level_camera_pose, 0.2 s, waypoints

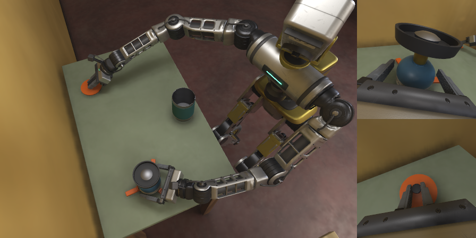R -423 932 721, -75 64 -18, -23 0 97, 22. L -112 915 251, -92 27 27, 29 0 96, 110. Base. Camera 961, 0 87 49, 100 0 0
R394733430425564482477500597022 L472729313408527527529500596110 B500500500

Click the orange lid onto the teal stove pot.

R394733430425564482477500597000 L473729313408527527529500596110
